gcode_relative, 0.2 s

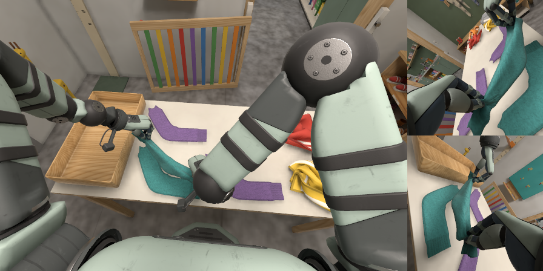R 315 46 135, 0 0 -100, 88 47 0, 0, tips 12 32 105, 18 41 105, 2 41 105, -11 38 102. L 439 236 136, 1 0 -100, -53 85 -1, 0, tips 11 -34 105, 18 -43 106, 3 -42 106, -11 -38 103. Base. Head 5 58. Camera 123 8 685, 52 5 -85, 9 -100 0

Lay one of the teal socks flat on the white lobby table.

T1 G91 G1 X-15.4 Y18.8 Z-1.4 A-0.1 B0.0 C-0.2 S0.5
T2 G91 G1 X-14.0 Y18.2 Z-1.0 A-0.2 B-0.1 C-0.5 S0.3
